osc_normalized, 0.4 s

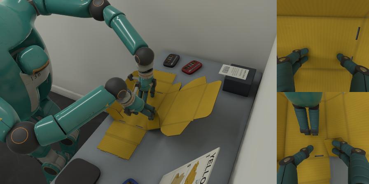R 573 -59 56, 24 39 -89, 96 -25 15, 48, tips 0 -34 145, 12 32 146, -12 32 146. L 572 51 18, 0 -1 -100, 27 96 -1, 75, tips 0 46 145, 12 -45 146, -12 -47 146. Base. Camera 741 -689 759, -20 72 -67, 98 20 -8

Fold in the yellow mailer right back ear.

[-0.177, -0.179, 0.328, -0.002, 0.013, 0.001, 0.21, 0.000, 0.000, 0.000, 0.000, 0.000, 0.000, 0.000, 0.007, 0.000, 0.000, 0.000, 0.000, 0.000, 0.000, 0.000, -0.21, 0.000, 0.000, 0.000, 0.000, 0.000, 0.000, 0.000, 0.000, 0.000, 0.000, 0.000, 0.000]
